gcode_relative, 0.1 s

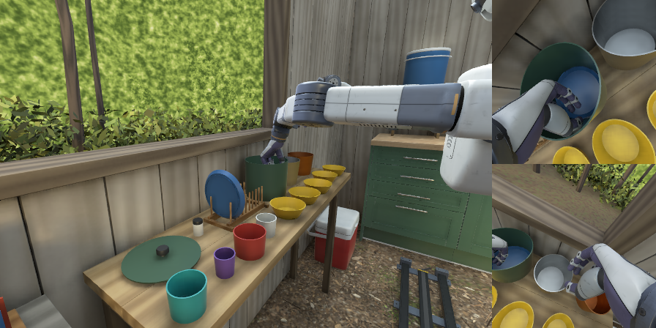R 638 -280 285, 0 26 -97, 100 0 0, 20, tips 15 29 125, 24 65 126, 6 64 125, -10 40 67, -21 39 60. L 635 -36 105, -34 3 -94, -93 8 35, 15, tips 15 -31 124, 24 -61 125, 6 -61 125, -10 -41 63, -22 -40 58. Base. Camera 226 785 362, 55 -80 -24, -82 -57 0

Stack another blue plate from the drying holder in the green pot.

T1 G91 G1 X0.0 Y0.0 Z0.0 A0.0 B0.0 C0.0 S19.8
T2 G91 G1 X2.9 Y-0.3 Z15.4 A0.3 B-1.5 C0.0 S14.4
T2 M100 (thumb) 0.6 -1.6 0.1
T2 M100 (little) -0.1 0.4 1.5
